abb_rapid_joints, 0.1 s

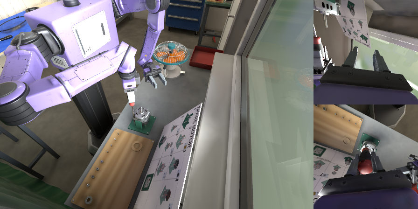R joints 94 48 87 124 -54 -107 69, 395 -126 232, 0 0 -100, -66 75 0, 33. L joints 112 -6 8 128 -70 122 -54, 445 68 174, 80 -60 -6, 60 80 -1, 46. Torso joints 828. Base. Camera 721 -513 755, -29 58 -76, 89 46 1
T_ROB_R: MoveAbsJ [94.1,48.3,86.8,124.2,-53.6,-107.3,68.7], vmax, fine, tool0;
T_ROB_R: g_MoveTo 33.2;
T_ROB_L: MoveAbsJ [111.8,-5.9,8.1,128.3,-70.1,122.2,-54.1], vmax, fine, tool0;
T_ROB_L: g_MoveTo 46.2;
Set_torso [828.1];
Set_base [0.0,0.0,0.0];

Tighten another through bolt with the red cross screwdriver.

T_ROB_R: MoveAbsJ [89.0,48.2,92.0,124.4,-53.4,-111.8,34.8], vmax, fine, tool0;
T_ROB_R: g_MoveTo 0.4;
T_ROB_L: MoveAbsJ [112.0,-5.9,8.1,128.4,-70.1,122.2,-54.0], vmax, fine, tool0;
Set_base [0.1,0.0,0.0];
